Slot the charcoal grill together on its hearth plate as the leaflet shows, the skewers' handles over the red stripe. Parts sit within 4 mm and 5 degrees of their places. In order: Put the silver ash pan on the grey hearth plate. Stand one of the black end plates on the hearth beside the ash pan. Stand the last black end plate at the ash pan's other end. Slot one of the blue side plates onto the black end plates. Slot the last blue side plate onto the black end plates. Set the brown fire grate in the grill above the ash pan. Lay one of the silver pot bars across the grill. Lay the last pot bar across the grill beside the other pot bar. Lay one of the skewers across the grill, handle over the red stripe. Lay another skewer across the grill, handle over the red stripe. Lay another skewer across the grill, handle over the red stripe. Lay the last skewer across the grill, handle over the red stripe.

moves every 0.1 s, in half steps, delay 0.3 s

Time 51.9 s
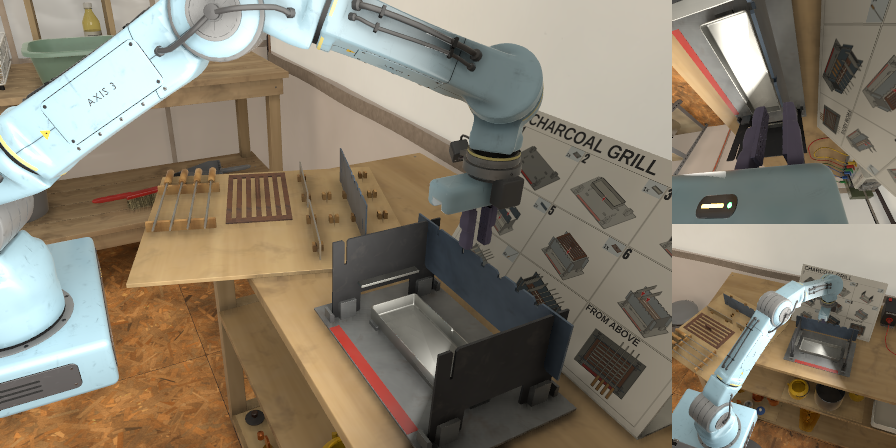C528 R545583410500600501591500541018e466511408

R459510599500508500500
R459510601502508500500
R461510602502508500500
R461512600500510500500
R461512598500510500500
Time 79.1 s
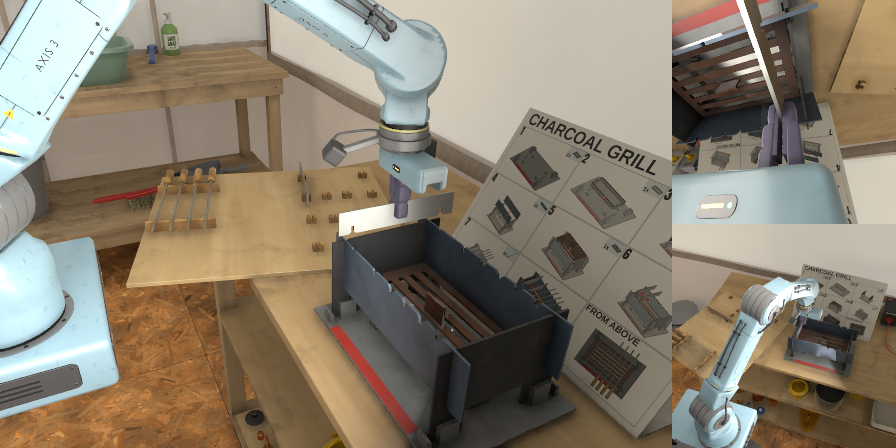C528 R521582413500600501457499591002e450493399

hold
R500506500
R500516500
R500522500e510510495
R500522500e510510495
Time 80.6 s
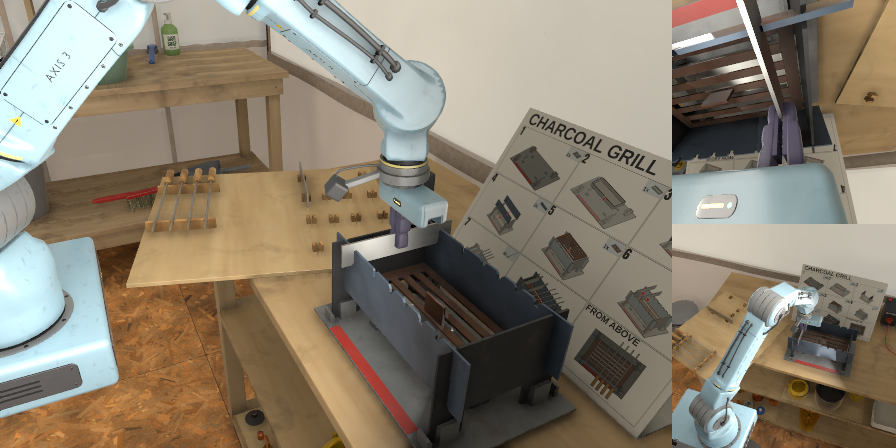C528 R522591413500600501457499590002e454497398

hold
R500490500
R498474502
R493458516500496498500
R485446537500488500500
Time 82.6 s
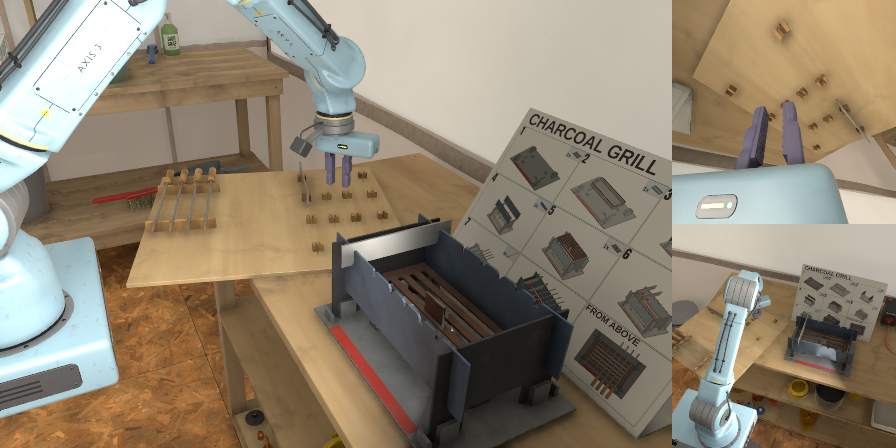C528 R496595475499600500406499533018e451499427

R461524598500466500500e508540555
R464526590500466500500e502540556
R466528580500470500500e498540554
R476528562500476500500
R483524539500486500500
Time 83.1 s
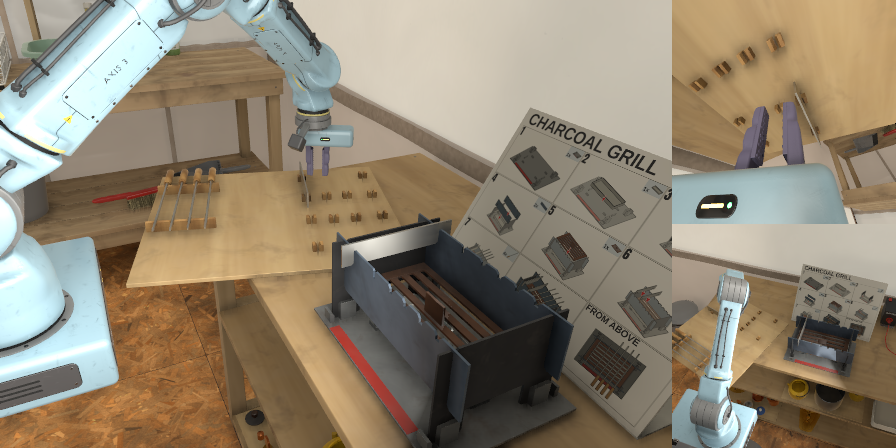C528 R486601501499600500400499501018e452509442

R493516518
R498508506
R500502500
hold
hold
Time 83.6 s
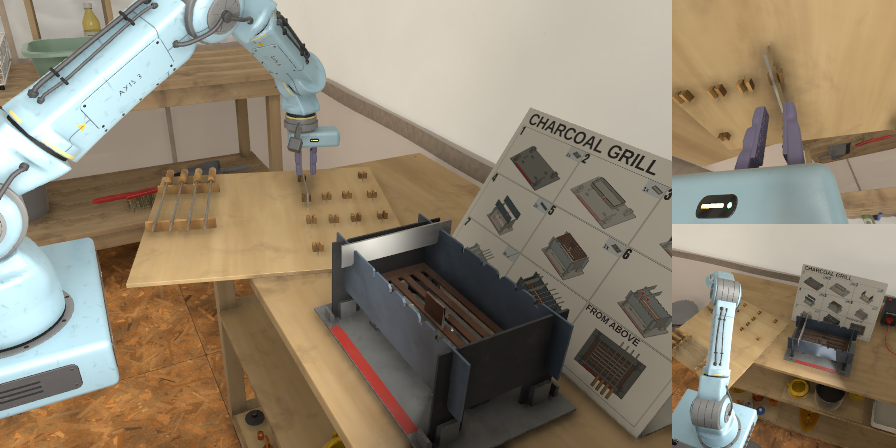C528 R481607513499600500401498486018e452515450

R499506510500498500500
R498516522
R498526534500500498500
R497530538
R498532532
R498530524
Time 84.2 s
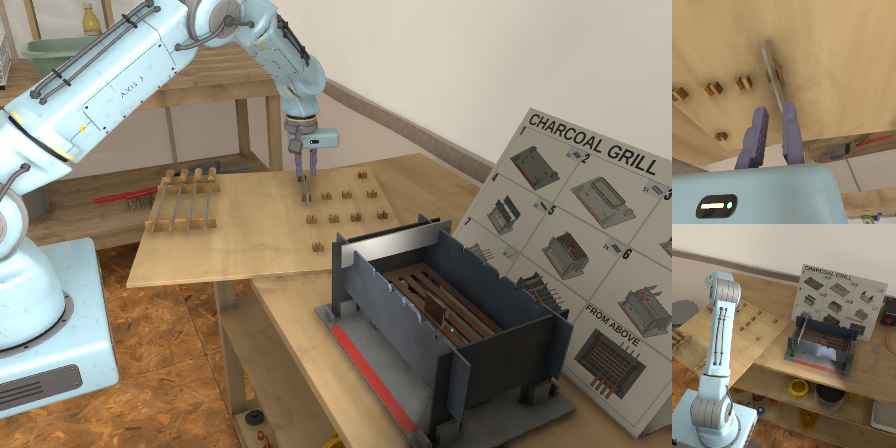C528 R481610518499600500401499485018e452518453

R501524514
R501516508
R504508502
hold
R500500500
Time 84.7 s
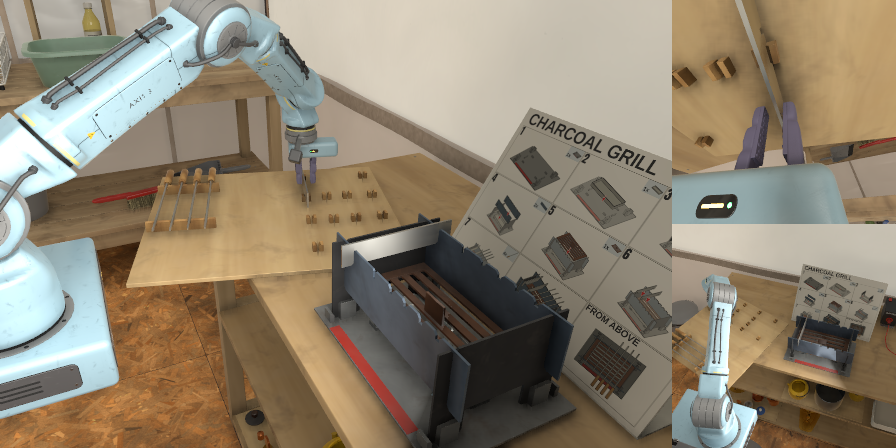C528 R481617523499600500401499485018e453525459

R500498500500500500482
hold
R500500500
hold
hold
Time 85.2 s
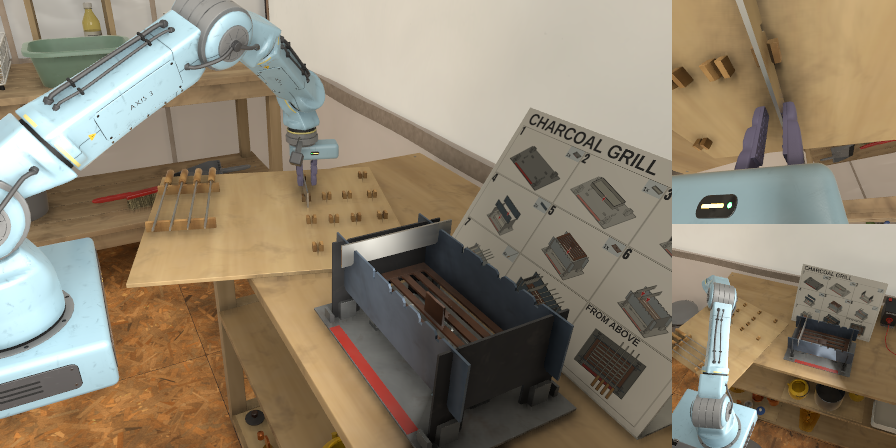C528 R481617524499600500401499485012e453526459

hold
hold
R500490500
R500474498
R503450490500502500500
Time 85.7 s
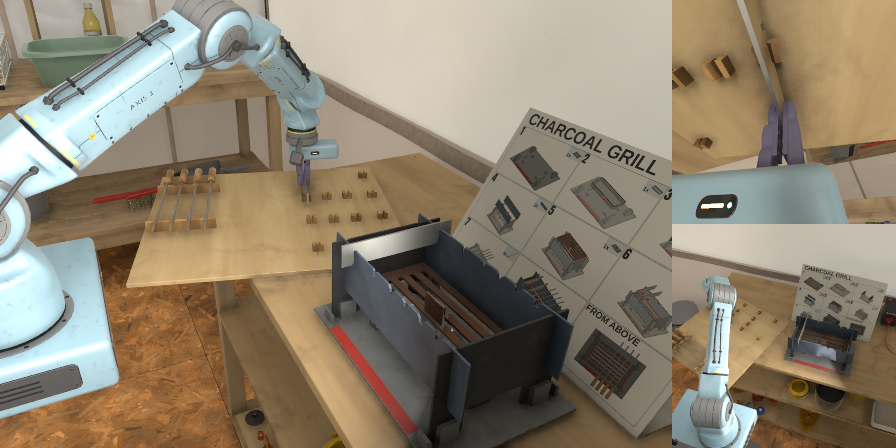C528 R481617524499600500401499485002e453526459

R510436477500506500500
R522442445500516500500
R532456416500524500500
R537466400500528500500
R539470398500530500500
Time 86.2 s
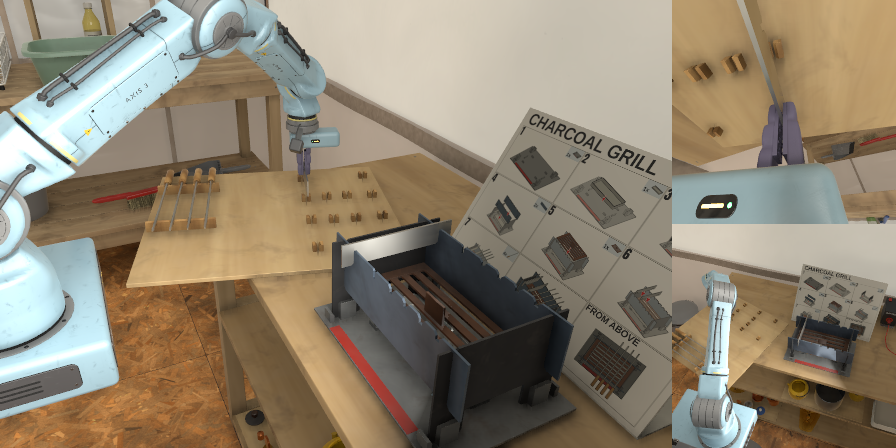C528 R482607520500600500401500489002e452517453

R539472398500532500500
R539472400500530500500
R537470400500530500500
R537472400500530502500e500470436
R537472400498528502500e500474438
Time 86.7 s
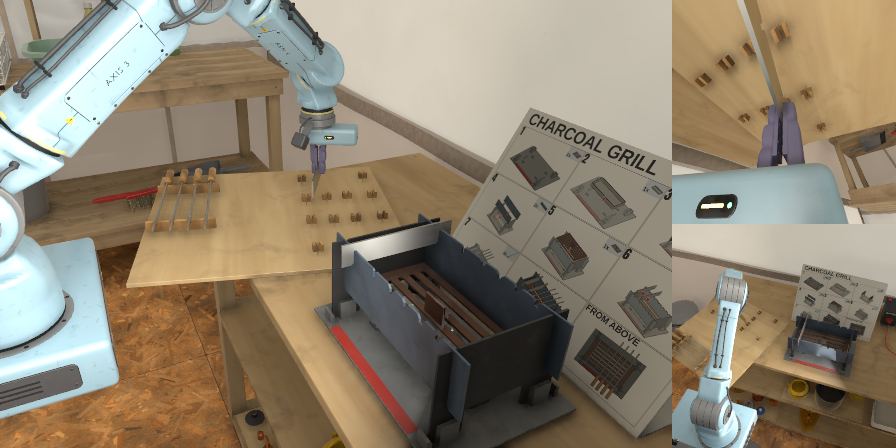C528 R492598493500600500401500516002e452504435

R541472399498530500500
R539470400500530500500
R539472400500530500500
R539472400500528500500
R539474400500528500500
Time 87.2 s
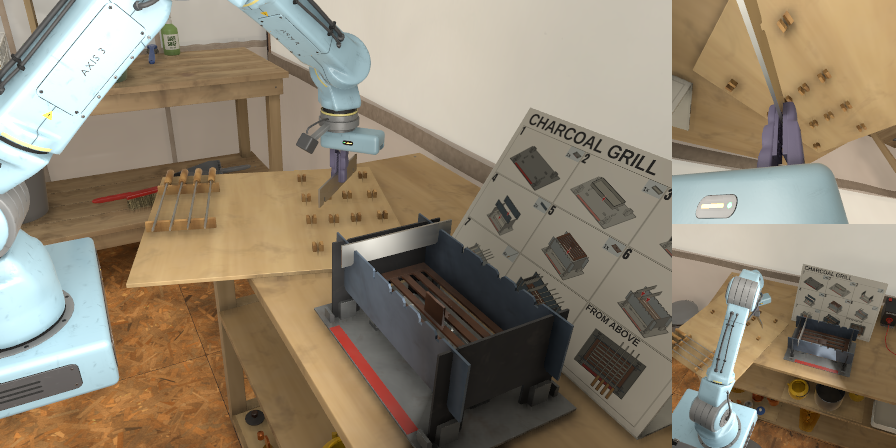C528 R503590466500600500410500543002e451496418

R539472398500530500500
R537476402500530500500
R539478398500530500500
R541482399500530500500
R541486399500530500500
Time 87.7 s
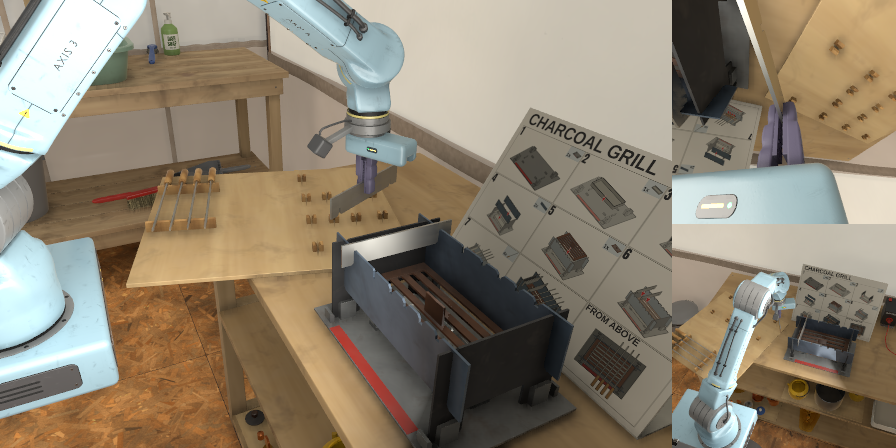C528 R513583438499600501425499567002e449493406

R539490398498528500500
R537496402498528500500
R532502416500526500500
R524512444500518500500
R512516471500508500500
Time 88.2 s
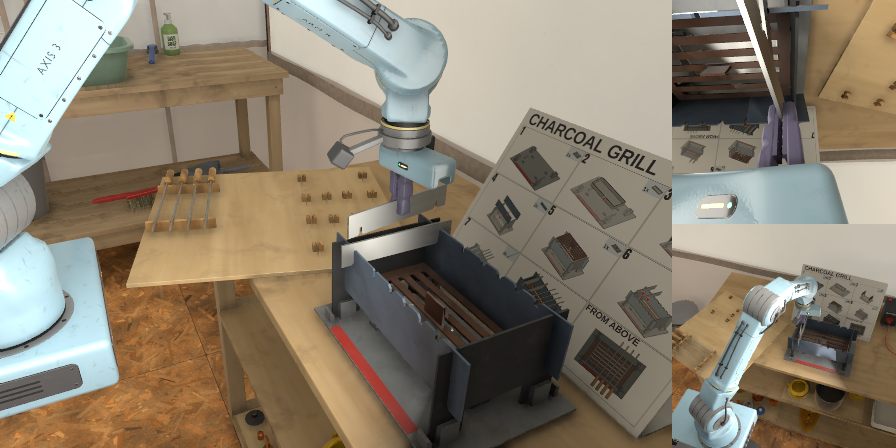C528 R523579411500600500446499584002e452495396

R505512490
hold
R500500500
hold
hold
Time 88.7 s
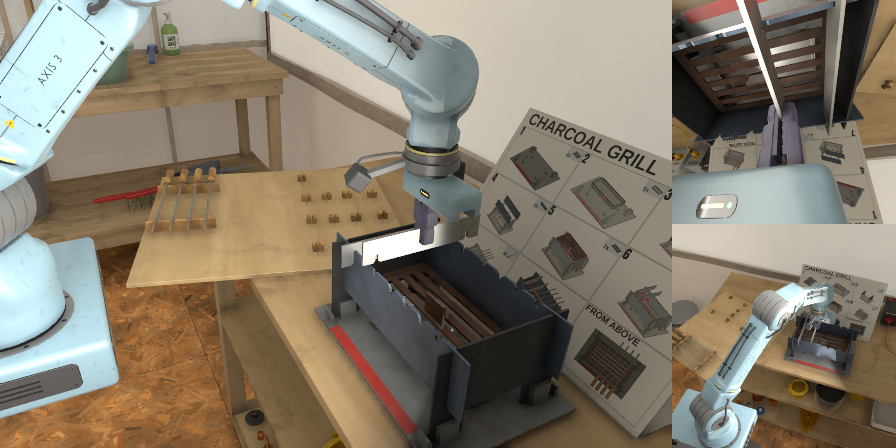C528 R528582400499600501456499590002e454497393

R500506500500502500500
R500514500
R500520502
R500522502
R500528500
R500530498
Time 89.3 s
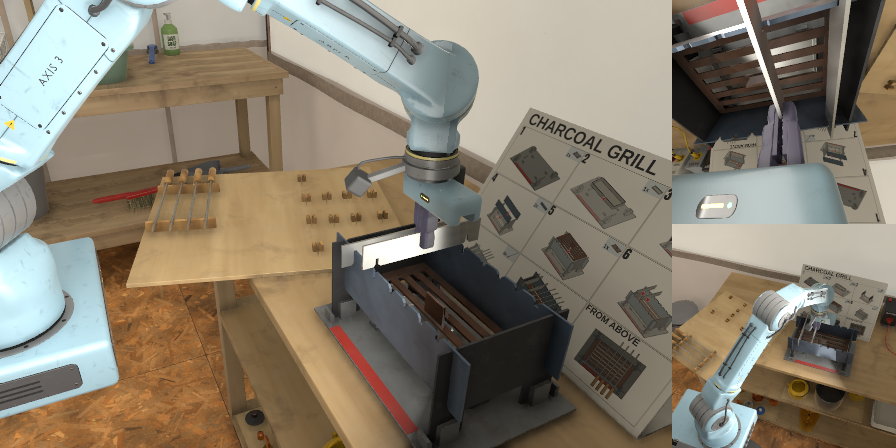C528 R528585400499600501457499590002e455498393

R500522500
R500514500
hold
R500504500
hold
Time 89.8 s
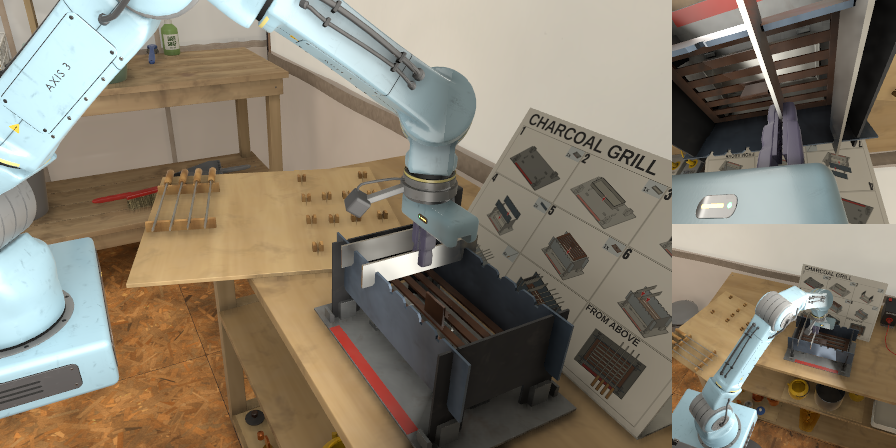C528 R528591400499600501457499590002e457500393

hold
R500504500500500500512
hold
hold
hold
R500490500
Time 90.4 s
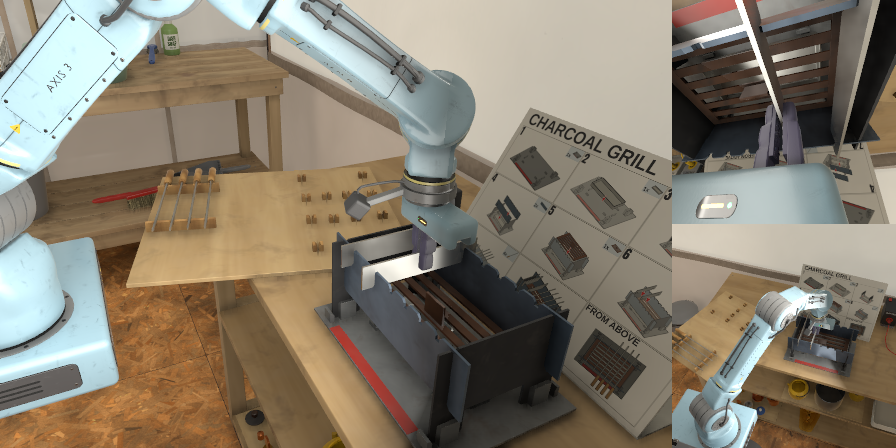C528 R528592400499600500457499590018e458500393

R498472502
R487454513500502500504
R468446528
R445458544500504500500e451456513
R428488559500506500500
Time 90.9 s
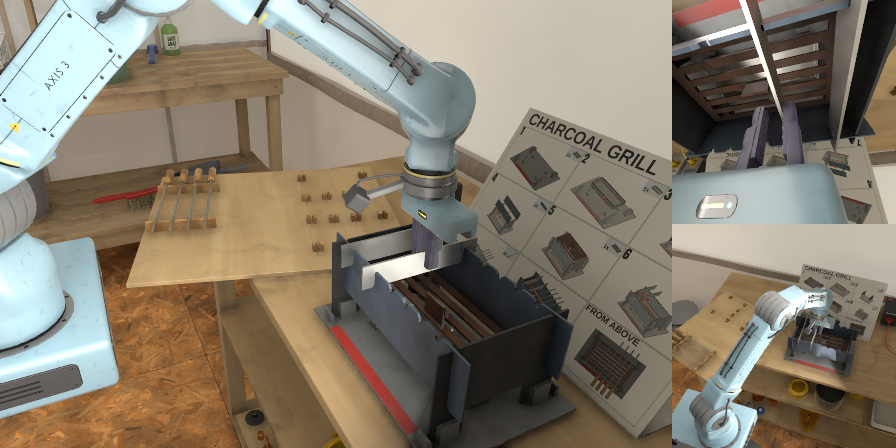C528 R526585402499600501458499591022e455498393

R419512567500508500500
R417518570500508500500
R413518570500508500500
R417518568500506500500
R417522566500506502500
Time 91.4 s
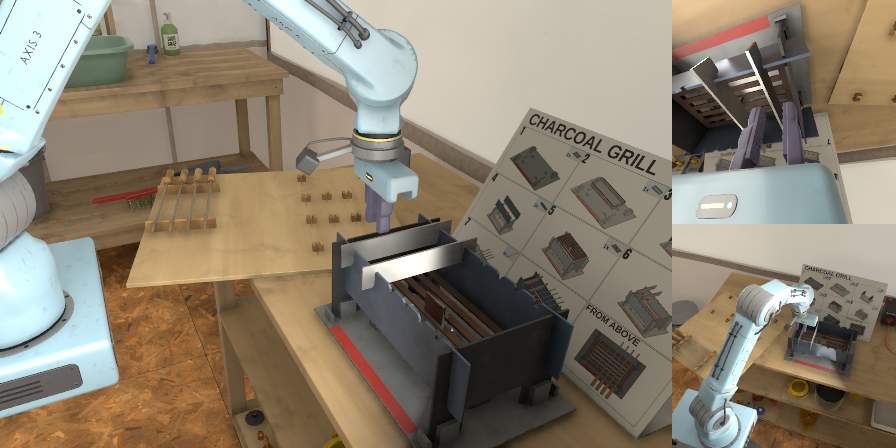C528 R508583417500600500463500593022e442487400

R415524568502508502500
R417526568500508500500
R419526567500506500500
R419526567500506500500
R419526567500508500500
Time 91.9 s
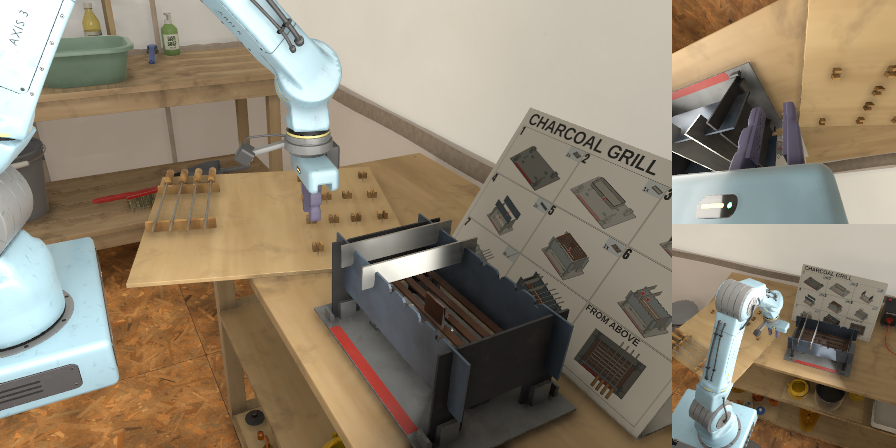C528 R485590436500600500470500595022e432482409

R417528566500506502500
R417528566500506502500
R417528568500508500500
R417528568500508500500
R419528567502506500500
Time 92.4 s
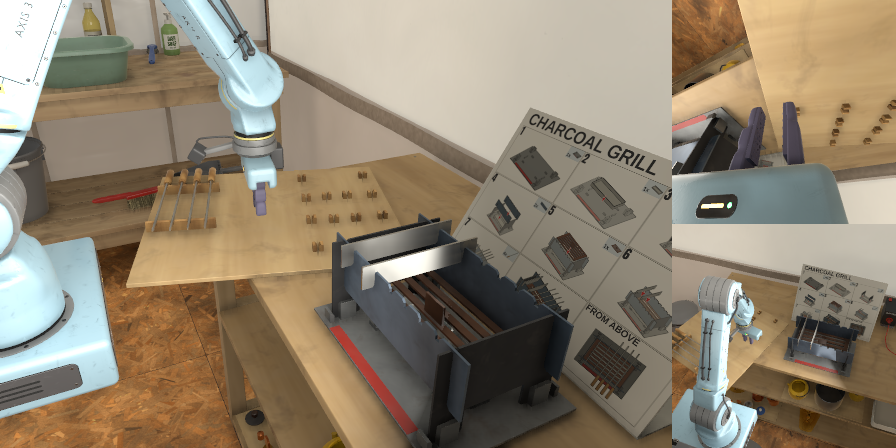C528 R460598456499600500477500597022e426481421

R417528568502506500500
R419528565500508500500
R428530557500508500500
R447530544
R466526530500502502500
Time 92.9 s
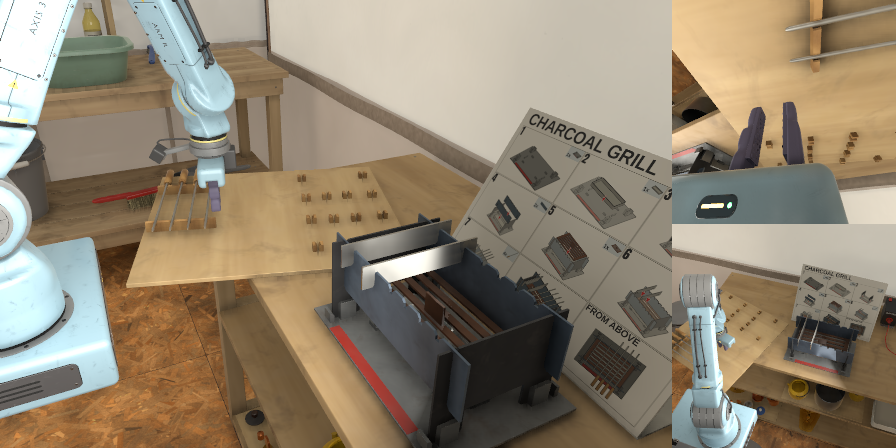C528 R440605472500600500483500598022e420484437

R485518513
R496508504
hold
hold
hold
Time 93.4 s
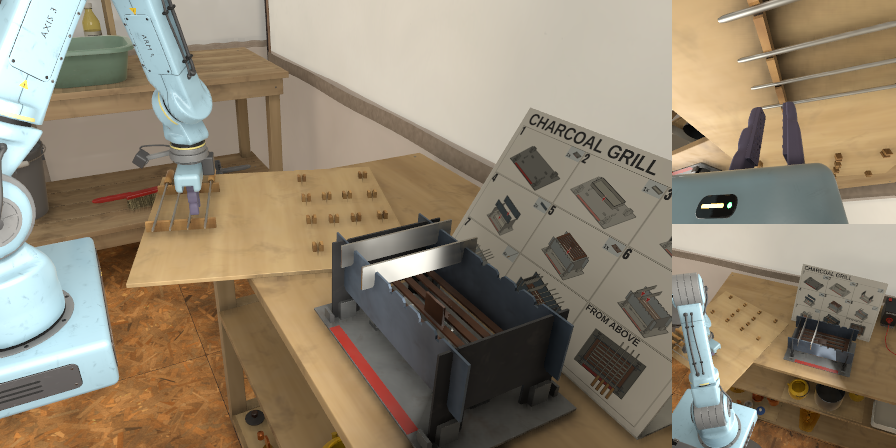C528 R432611479499600500485500599022e417487445

R500512500
R500526500500500498500
R500534500
R500532498
R502526498
R500518498
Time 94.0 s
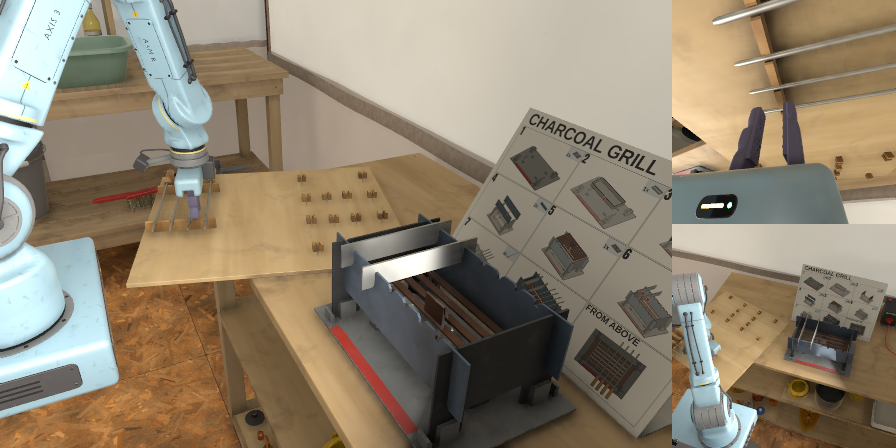C528 R432614479500600500485500599022e418490449

hold
hold
R500502500500500500478
hold
hold
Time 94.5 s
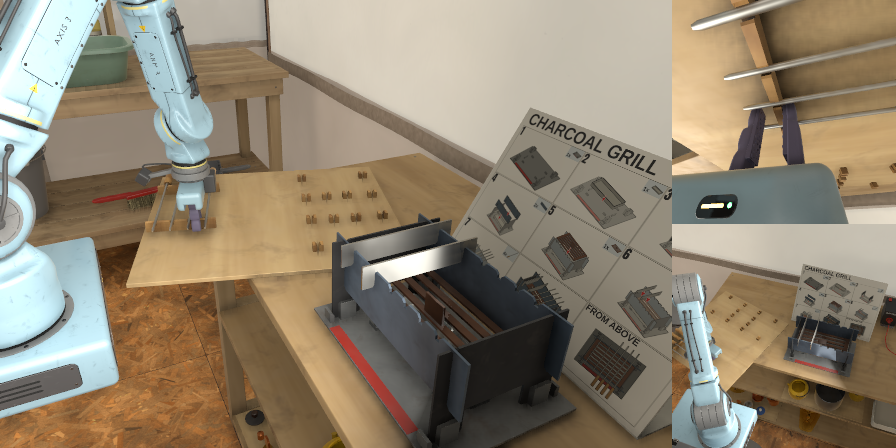C528 R432619479500600500485500599022e420492452

hold
hold
hold
hold
R506500502500498500500
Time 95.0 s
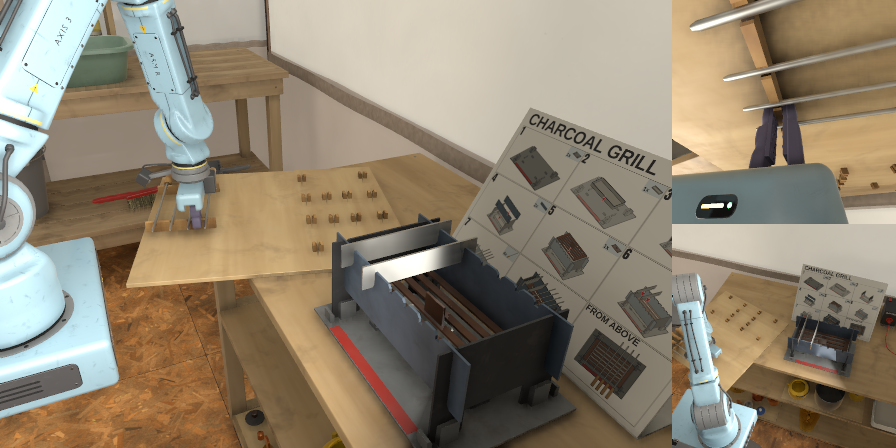C528 R432619479500600500485500599007e420492452

R512500507500494500500
R525500512500490500500
R539500515500484500500
R557500512502480500500
R572500509502478500500
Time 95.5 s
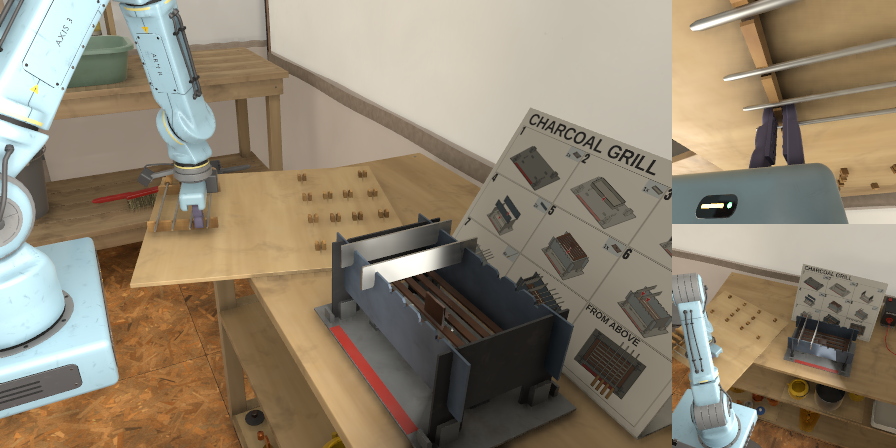C528 R435619480500600499481501598007e422493452

R582500506502478498500e560516474
R584500502502480498500e558518472
R586500496500482498500
R585500494500486498500
R585500492502490498500
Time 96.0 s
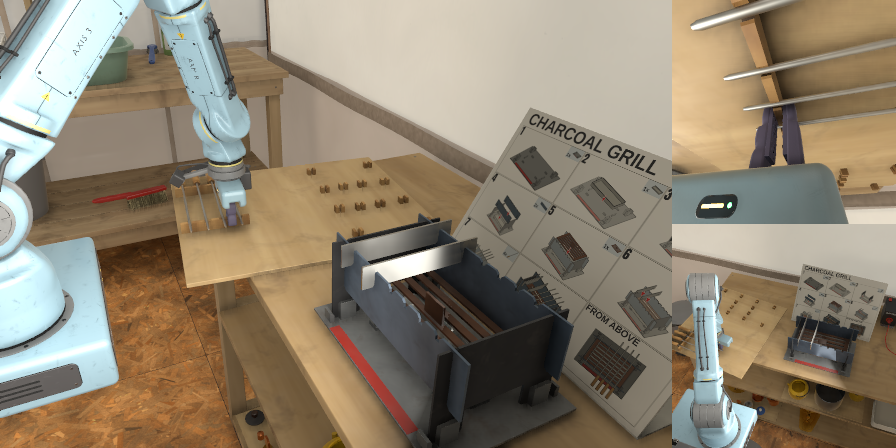C528 R455619481499600500463500593007e435497447

R581500490502494498500
R571500489
R557500492
R542500495500502498500
R526500496500502498510
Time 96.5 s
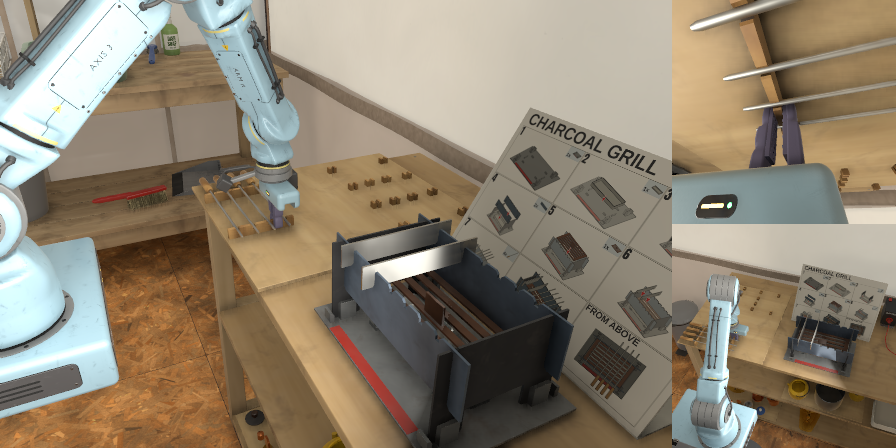C528 R475619479499600500455500589007e447502440

R510500499500502498507
hold
hold
hold
hold
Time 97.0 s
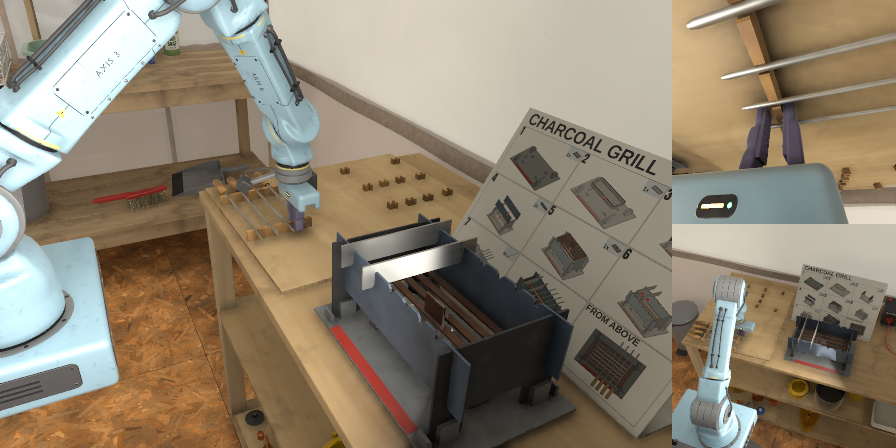C528 R480619479500600500455500590015e450504439

R498480498
R498462500500504500500
R497450508500514500500
R495452518500524500500
R490470525500530500500
R490488527500536500500
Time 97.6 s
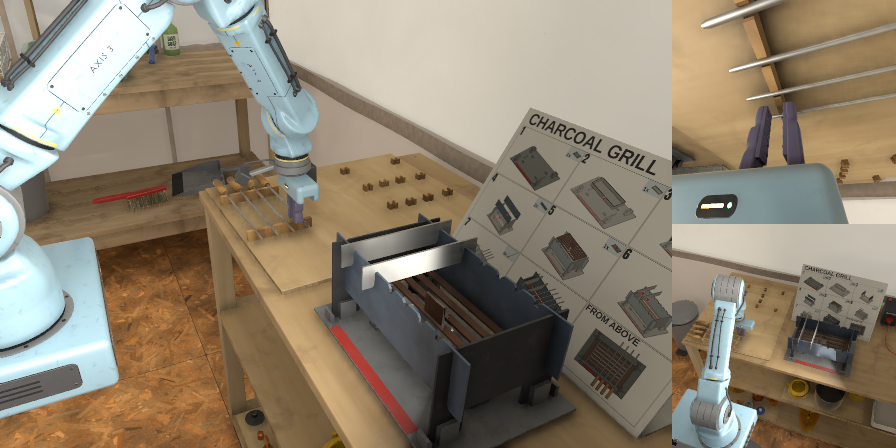C528 R479613479500600500460500592015e446500437

R490500527500538502500
R490500527500538500500
R490500527500536500500
R490500525500536500500
R490500525500538500500
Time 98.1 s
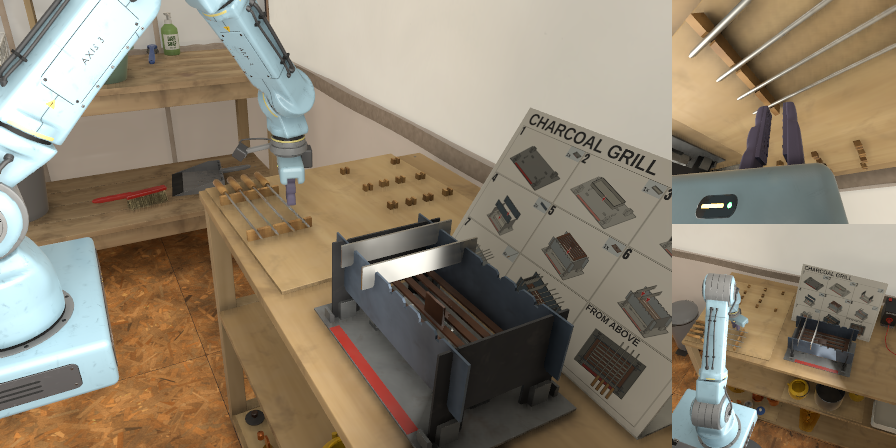C528 R477608486500600500492500600015e441499442

R490500529500538500500
R490500527500538500500
R490498525500536500500
R490498527500536500500
R490500527500536500500e491506517
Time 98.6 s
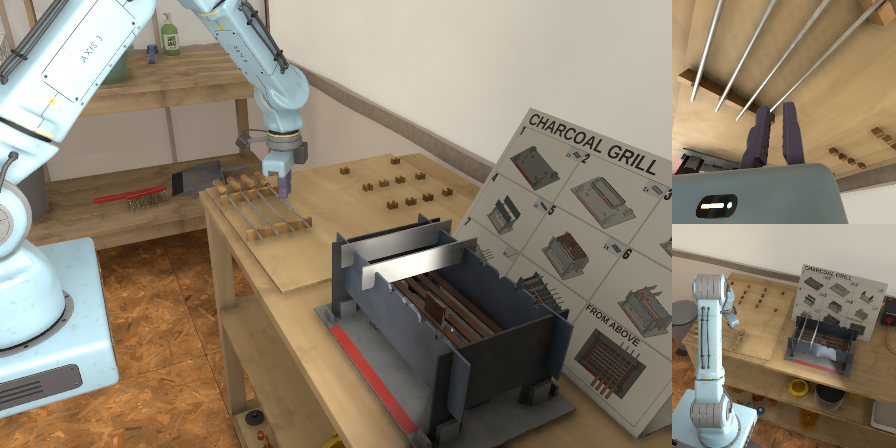C528 R474608494500600500530500595015e437500449

R490500527502538500500e491506517
R490500525502538500500
R490500527500538500500
R490498527500538500500
R490498527500536500500
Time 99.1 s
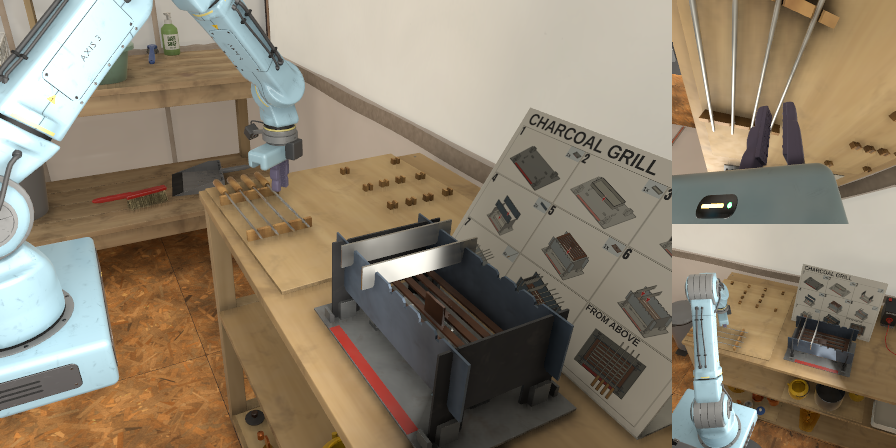C528 R471608502499600500561500579015e433502455

R490500527500536500500
R490504525500534500500
R492506522500530500500
R495512516500522500500
R497516510500514500500
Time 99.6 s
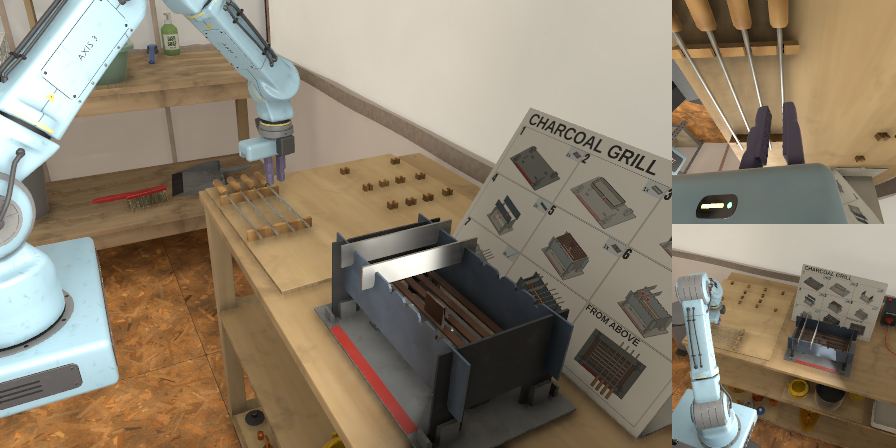C528 R469608508499600500583501556015e428504462

R498512504
hold
hold
hold
R504510500
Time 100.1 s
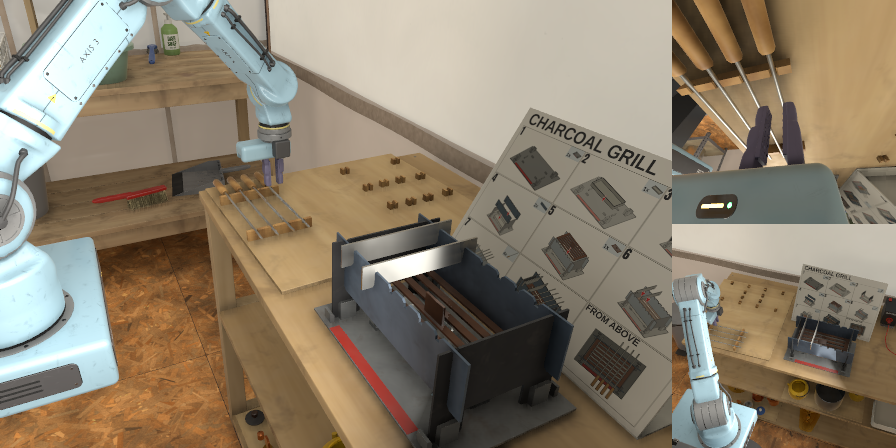C528 R468611511499600500589501546015e427506465

R506522498
R504530498
R500532496
R498524496
R498514496
R498508498
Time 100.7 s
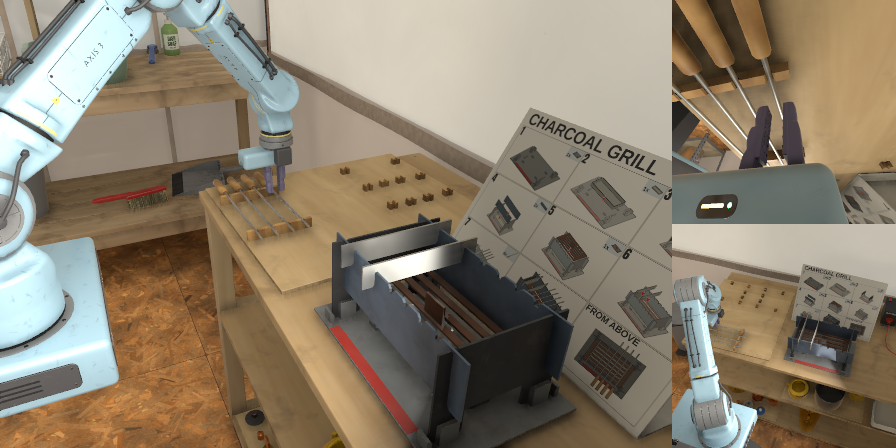C528 R469617510500600500588500547015e429510467

hold
hold
R500498500500498500485
hold
hold
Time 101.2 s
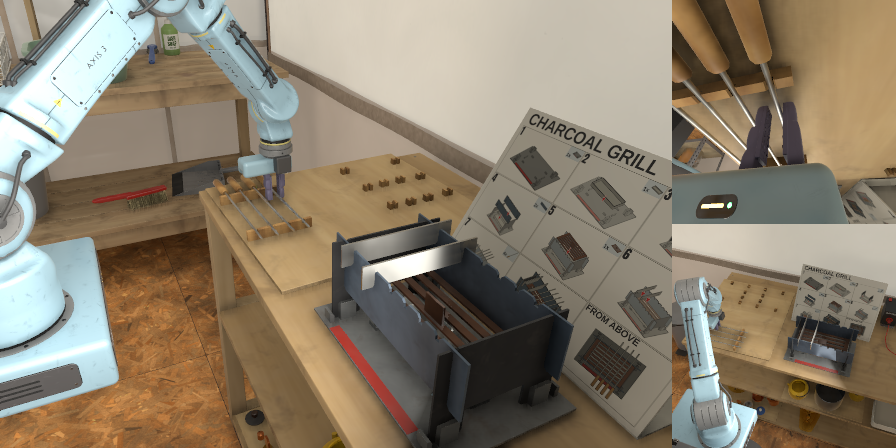C528 R468619510499600500588500547015e430510467

hold
hold
hold
hold
R500490502
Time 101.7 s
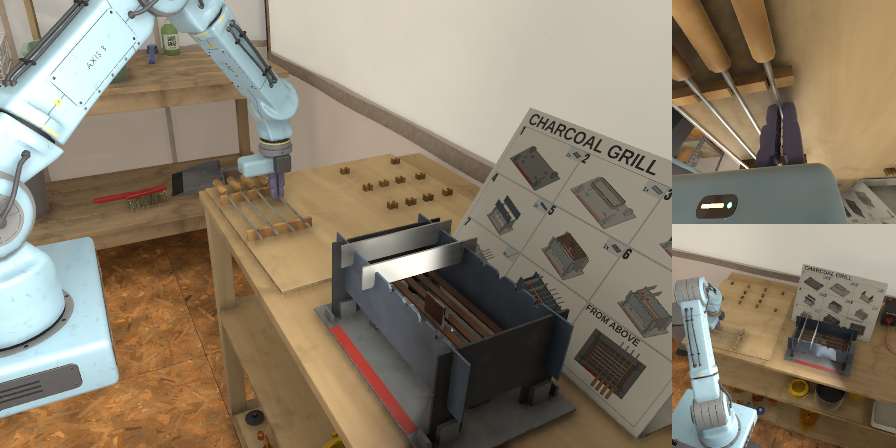C528 R468619510499600500588501547003e429510467

R502476500
R504454494500498500500
R509440483500494500500
R521440455500486500500
R533450428500478500500
R540460413500476500500
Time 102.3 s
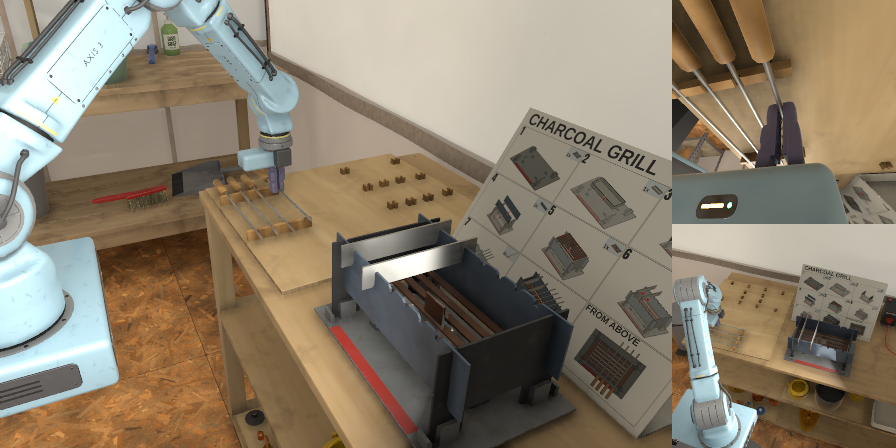C528 R469612509499600500588501548003e428505463

R542464411500474500500
R542466411500472500500
R542466409500472500500
R542466409500472500500e519474429
R542468411498474500500
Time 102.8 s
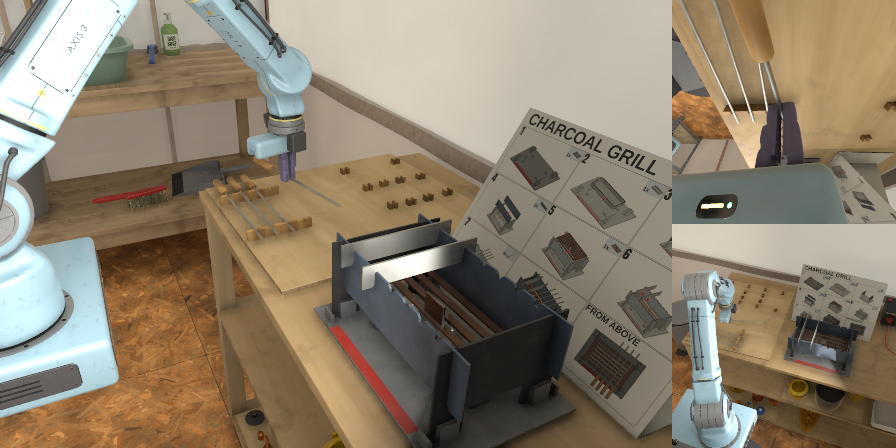C528 R479599486500600501573500568003e432494446

R543466407498474500500
R540468409500474500500
R542472409500472500500
R544476409500472500500
R544480409500472500500
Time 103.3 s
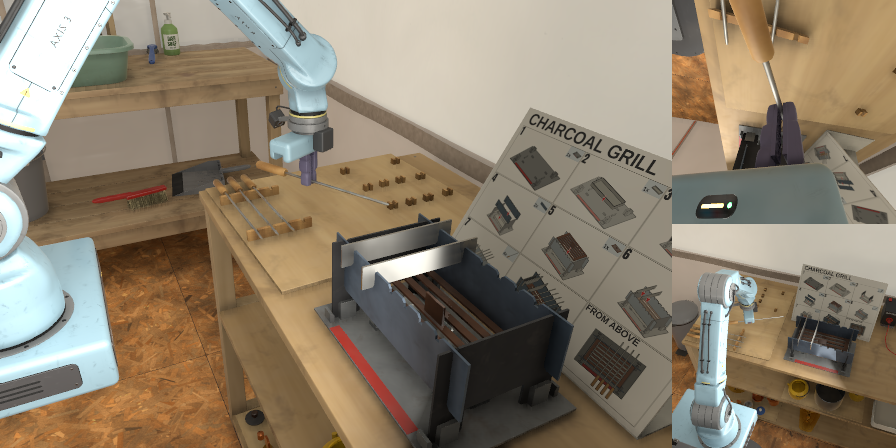C528 R491589460500600501553499585003e436488428

R547484403498472500500
R547488403498470500500
R545492407500470500500
R547494405500470500500
R547496403500472500500
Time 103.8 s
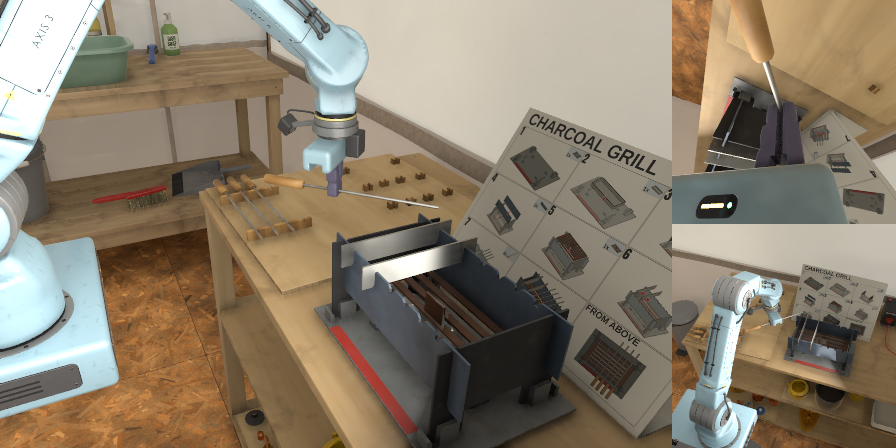C528 R502585437499600500532500595003e440487414

R547496403500472500500
R545498403500470500500
R547498403500470498500
R547500403500470498500
R545500405500472500500
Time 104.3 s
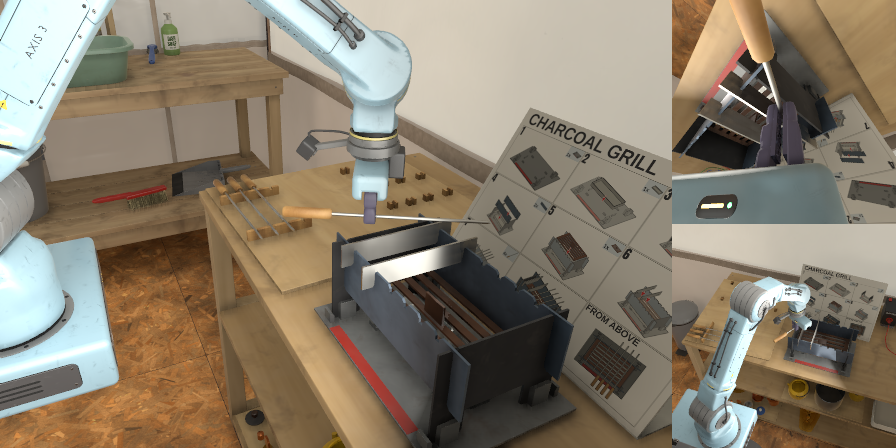C528 R515583409499600501501499600003e446490400

R545500407500472500500
R547500403500470500500e528534440
R545502405498470500500
R540506411498474498500
R535510426500478498500
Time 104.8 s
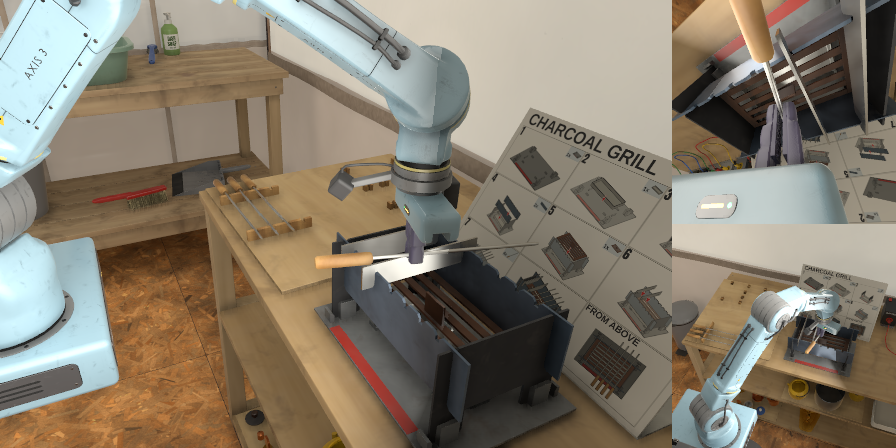C528 R526583385499600501477499597003e454498385

R524516450500484500500
R514520473500492500500
R505512492
hold
hold
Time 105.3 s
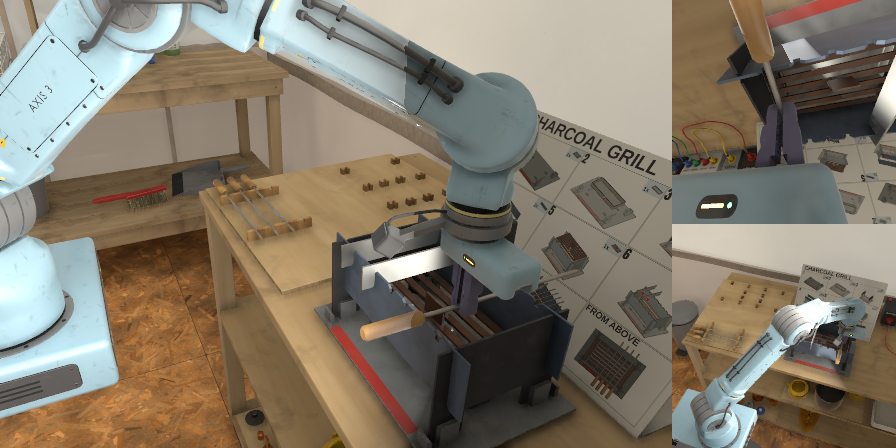C528 R535586366499600501457499590003e460506376

hold
R504506500500498500500
R506514502
R504520502
R500520502500500498500
